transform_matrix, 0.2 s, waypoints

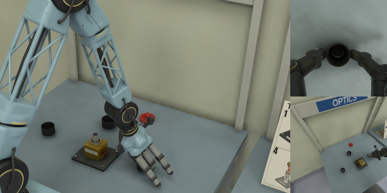R 560 -165 35, 29 -13 -95, -33 -94 3, 41, tips 0 -34 176, 30 106 171, 0 30 178, -30 106 172. Base. Camera -512 -731 1063, 75 39 -53, 47 -88 2
matrix: 0.896 -0.333 0.294 0.560 -0.307 -0.943 -0.131 -0.165 0.320 0.027 -0.947 0.035; gripper: 0.041; thumb: 0.000 -0.034 0.176; index: 0.030 0.106 0.171; middle: 0.000 0.030 0.178; ring: -0.030 0.106 0.172
base: 0.000 0.000 0.000

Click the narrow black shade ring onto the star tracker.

matrix: 0.896 -0.333 0.294 0.560 -0.307 -0.943 -0.131 -0.165 0.320 0.027 -0.947 0.048; gripper: 0.026; thumb: 0.000 -0.025 0.174; index: 0.030 0.100 0.174; middle: 0.000 0.016 0.175; ring: -0.030 0.109 0.170
